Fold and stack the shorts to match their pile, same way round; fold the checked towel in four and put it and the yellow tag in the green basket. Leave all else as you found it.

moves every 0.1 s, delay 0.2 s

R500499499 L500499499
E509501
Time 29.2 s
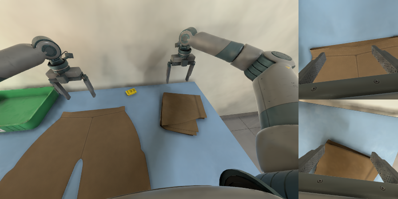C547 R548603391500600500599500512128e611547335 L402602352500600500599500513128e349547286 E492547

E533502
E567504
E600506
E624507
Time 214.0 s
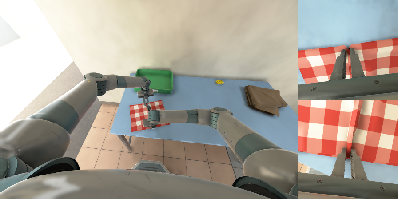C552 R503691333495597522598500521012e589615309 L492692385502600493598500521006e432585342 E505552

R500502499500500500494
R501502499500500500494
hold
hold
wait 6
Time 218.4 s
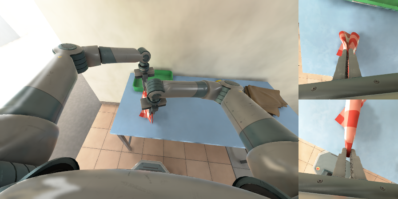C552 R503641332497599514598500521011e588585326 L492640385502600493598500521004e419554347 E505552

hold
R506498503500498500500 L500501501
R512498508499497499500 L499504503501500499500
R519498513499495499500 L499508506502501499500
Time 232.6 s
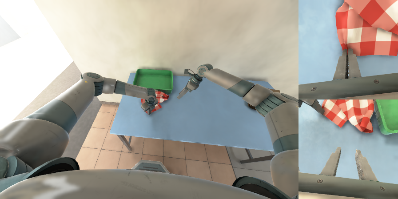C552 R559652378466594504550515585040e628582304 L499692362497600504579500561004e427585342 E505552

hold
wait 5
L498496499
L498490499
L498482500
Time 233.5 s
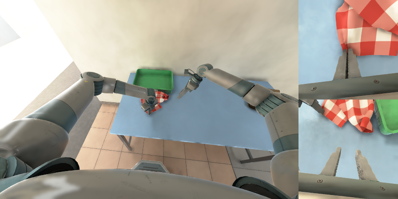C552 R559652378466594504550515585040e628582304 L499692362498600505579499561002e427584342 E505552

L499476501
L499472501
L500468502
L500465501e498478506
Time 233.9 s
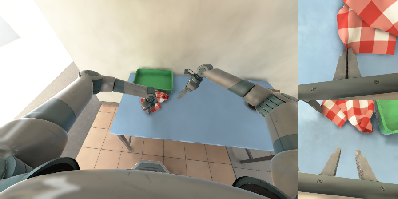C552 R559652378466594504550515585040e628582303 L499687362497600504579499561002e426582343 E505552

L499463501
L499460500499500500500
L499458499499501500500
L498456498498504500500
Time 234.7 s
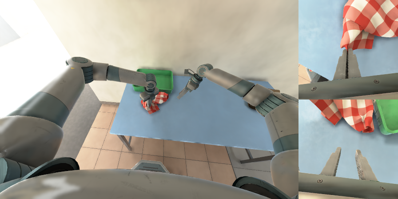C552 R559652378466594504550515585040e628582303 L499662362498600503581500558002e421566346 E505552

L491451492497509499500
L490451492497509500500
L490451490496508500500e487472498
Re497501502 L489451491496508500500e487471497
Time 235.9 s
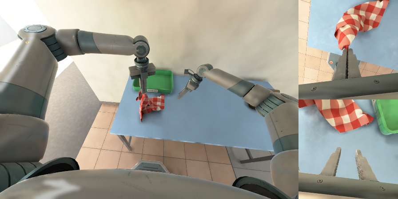C552 R559652378466594504550515585040e628582303 L490615356500600494595502532002e407537343 E505552

L490467493498507500500
L491470493498506500500
L492473494498506500500
L493477494499505500500
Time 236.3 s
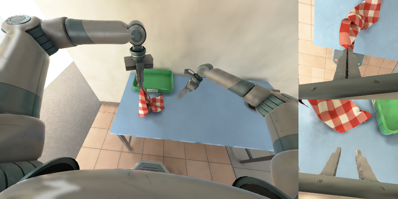C552 R559652378466594504550515585040e628582303 L486601353499600491598502522002e403531341 E505552

L494481495499504500500
L496487497
hold
hold
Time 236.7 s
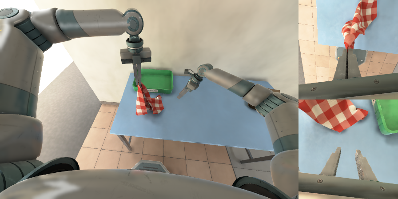C552 R559652378466594504550515585040e628582303 L484592352499599490599503516002e401527340 E505552

hold
hold
L499499498
hold
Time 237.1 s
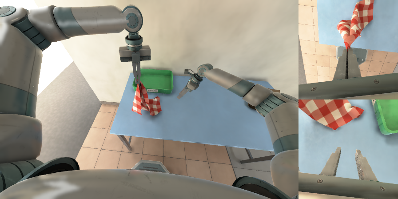C552 R559652378466594504550515585040e628582303 L484591352499599489599503515002e401526339 E505552

hold
hold
hold
hold
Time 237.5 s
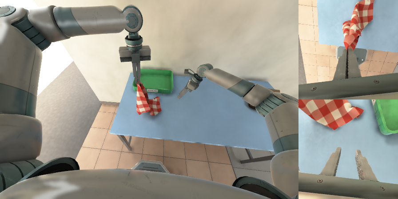C552 R559652378466594504550515585040e628582303 L483591351499599489599503515002e401526339 E505552

hold
hold
hold
hold
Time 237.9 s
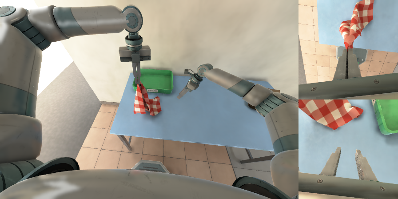C552 R559652378466594504550515585040e628582303 L483591351499599489599503515002e401526339 E505552

hold
hold
hold
hold
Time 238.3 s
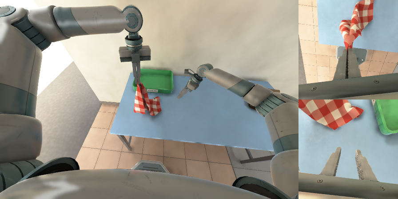C552 R559652378466594504550515585040e628582303 L483591351499599489599503515002e401526339 E505552

hold
hold
hold
hold
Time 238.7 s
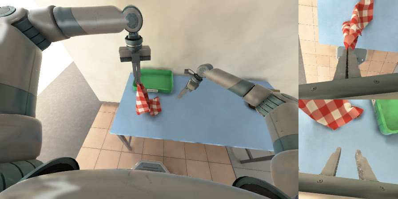C552 R559652378466594504550515585040e628582303 L483591351499599489599503515002e401526339 E505552

hold
hold
hold
hold
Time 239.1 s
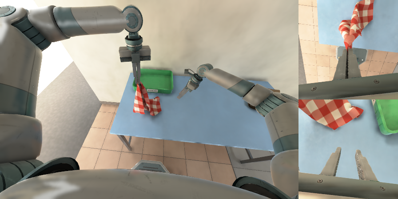C552 R559652378466594504550515585040e628582303 L483591351499599489599503515002e401526339 E505552

hold
hold
hold
hold
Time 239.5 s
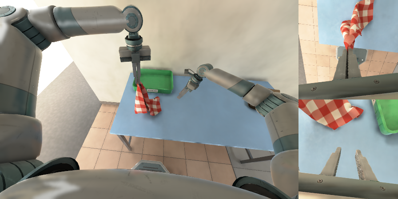C552 R559652378466594504550515585040e628582303 L483591351499599489599503515002e401526339 E505552

hold
hold
hold
hold
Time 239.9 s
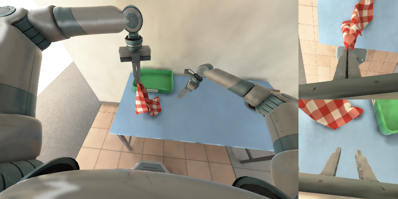C552 R559652378466594504550515585040e628582303 L483591351499599489599503515002e401526339 E505552

hold
hold
R499499497499501501500
R498499494497503502500
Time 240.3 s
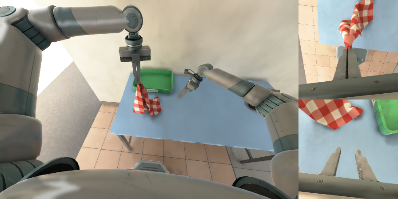C552 R559652378466594504550515585040e628582303 L483591351499599489599503515002e401526339 E505552

R497500492495505503500
R497500491493506503500
R496500490492507503500
R495500489492508504500
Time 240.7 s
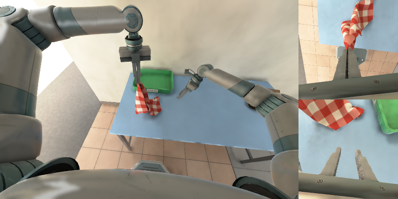C552 R559652377465593502552517584040e628582303 L483591351499599489599503515002e401526339 E505552

R495500488491509504500
R495500487490509505500
R494500487489510505500e498502500
R493500486489510505500
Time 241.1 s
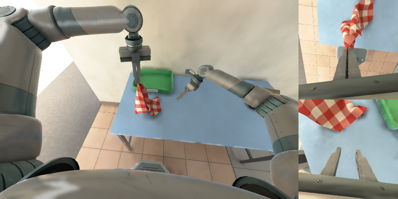C552 R557653373460592497558528576040e628584302 L483591351499599489599503515002e401526339 E505552

R493500486489511505500
R492501485488511506503
R491501485487512506500
R491501484487512506500
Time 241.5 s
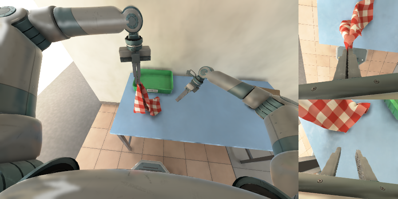C552 R555653369454588490565541564040e629585302 L483591351499599489599503515002e401526339 E505552

R490500484486513506500
R490500484486513507500
R488501483485514507500
R488501483485514508500
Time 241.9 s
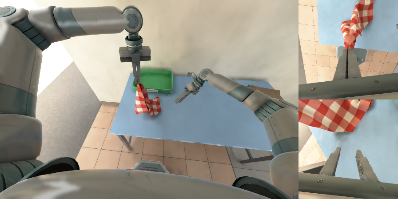C552 R553654365447583485569553549043e629588300 L483591351499599489599503515002e401526339 E505552

R487500484485514508500
R487500484485515508500
R487501484484515507500
R487501483484515507500
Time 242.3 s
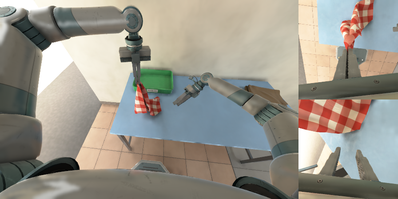C552 R549655359437575480570566527043e630592296 L483591351499599489599503515002e401526339 E505552

R486501484484515508500
R486501484484515508503
R485501484483516508500e503512487
R485501484483516508500e504511486
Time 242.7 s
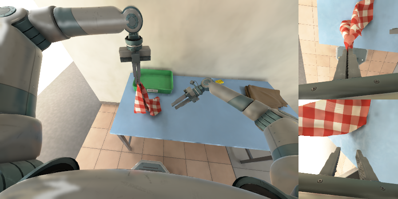C552 R544655354426564480565576498043e631596292 L483591351499599489599503515002e401526339 E505552

R485501484483516508500
R485502484483516509500
R484501484483516509500
R484501484483516509500
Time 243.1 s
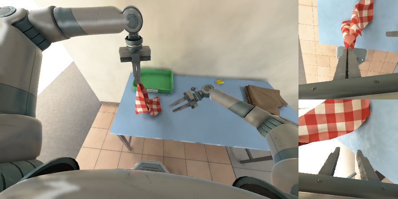C552 R539656349416552483555578471046e633600286 L483591352499599489599503515002e401526339 E505552

R484501483483516508500
R484502483484516508500
R483503482484515508500
R482503483484515508500
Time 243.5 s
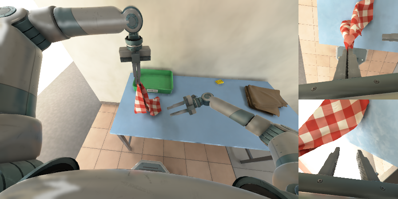C552 R534657344409540491539575446046e635605278 L483591352499599489599503515002e401526340 E505552

R482503484484515508500
R482504485484515508500
R482504486484515508500
R481503488485514507500
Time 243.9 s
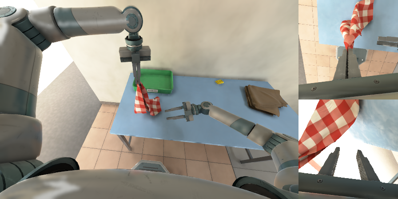C552 R528658338405531501520565427046e637609270 L483591352499599489599503515002e401526340 E505552

R482503490485514507500e498511485
R481503491485514507500
R482504493486514507500
R482504495486513506500
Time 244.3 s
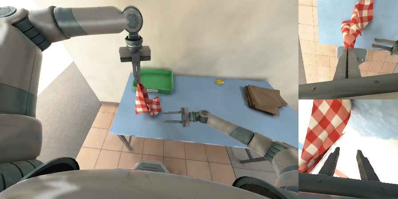C552 R522659334404523512501551414046e636614263 L483591352499599489599503515002e401526340 E505552

R483503498487512506500e489519484
R484503500487512506500e487519485
R484503501488512506500e487518487
R483503503489511506500e486516491
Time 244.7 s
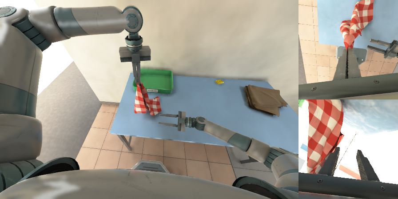C552 R516661333405519524484535408046e635618259 L483591352499599489599503515002e401526340 E505552

R483503505489511505500e485517493
R483503507490510505500e485516496
R483503507490509504500e486513499
R484502508491509504500e487511503
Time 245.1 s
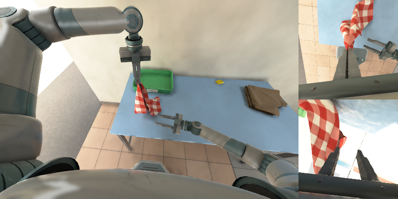C552 R511663334407516534469520407046e630624254 L484591352499599489599503515002e401527340 E505552

R485502507492508504500
R486503507493507504500
R487502506494506503500
R489502506494505502500
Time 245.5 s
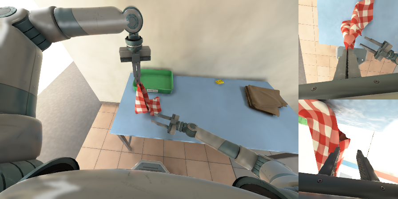C552 R505664337411516542458508409046e626628254 L484591352499599489599503515002e401527340 E505552

R493501504496504501500
hold
hold
hold
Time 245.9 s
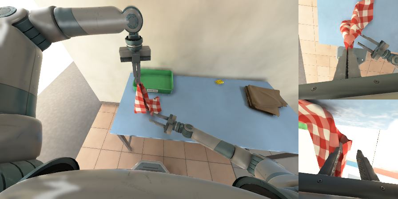C552 R502665339413516546453501412046e623630256 L484591352499599489599503515002e402526340 E505552

hold
hold
hold
hold
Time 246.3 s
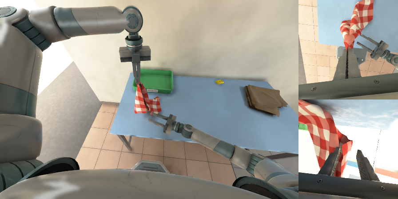C552 R501665340413516547452500412046e623630256 L484591352499599489599503515002e401526340 E505552

hold
hold
R500499498 L499499498500501499500
R500499497 L499499497500502499500
R500499496 L499499495500503499500
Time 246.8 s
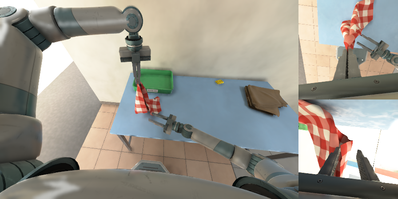C552 R501665340413516547452500412046e623630256 L484591352499599489599503515002e401526340 E505552

R500498495 L499499494500504500500
R500498495 L498499493500504500500
R500499494500500500497 L498499492500505500500
R500499493 L498499491500505499500
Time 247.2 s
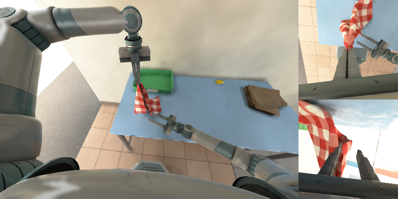C552 R501665339413516547452500412046e623630255 L483591351500599489599502513002e401527340 E505552

R500499493 L498499491500506499500
R500499493 L498499491500506499500
R500499493 L498499491500506500500
R500499492 L498499490500506500500
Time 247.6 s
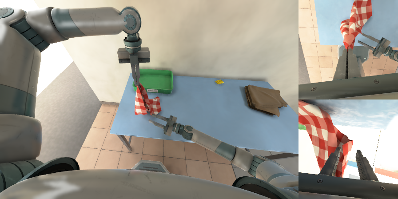C552 R501664337413516547452500412043e624630254 L483591349499599489600501506002e400527339 E505552

R500499492 L498499490500506500500e498498499
R500499492 L498498490500506499500
R500499492501500500497 L498498491500506499500
R500499492 L498498491500506499500
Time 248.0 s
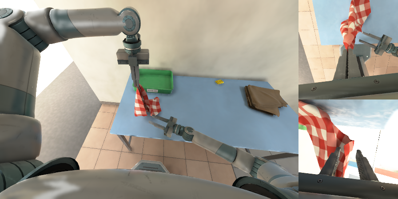C552 R502664335413516547452500412043e624630252 L482591346499599490600501499002e399527339 E505552

R500499493 L498499491500506499500
R500498494 L498499491500506499500
R500499494 L498499492500505500500
R500499494 L498499492500505500500
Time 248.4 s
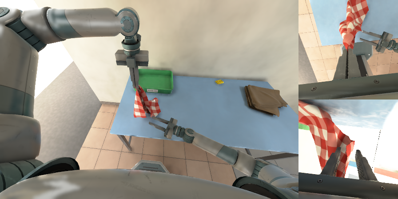C552 R502664333413516547452500412040e625631250 L482591343499599490600500493002e398527339 E505552

R500499495 L498499493500504500500
R500499496 L499499494500504499500
R500499496 L499499495
L499499496500502500500
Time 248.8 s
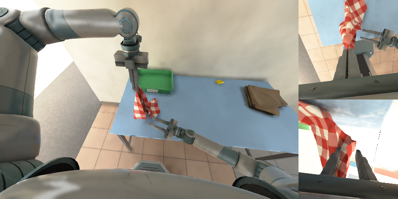C552 R502664331413516547452500412040e625631249 L481591341499599490599500487002e397527338 E505552

hold
hold
hold
hold
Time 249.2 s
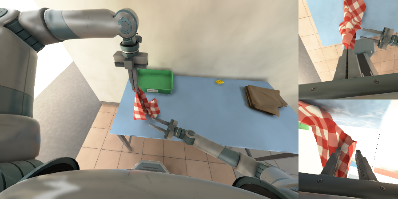C552 R502664330413516547452500412040e625631248 L481591340499599490599499484002e397527338 E505552

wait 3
R497499500
R493499501
R489499503
R486500504500500500497
R484500505
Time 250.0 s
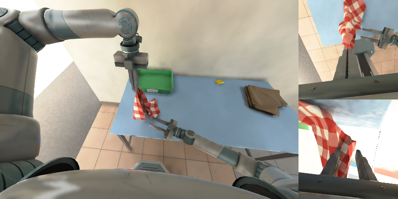C552 R501664330413516547452500412040e625631249 L481591340499599490599499484002e397527338 E505552

R483500506
R482500507
R482501506
R482500506
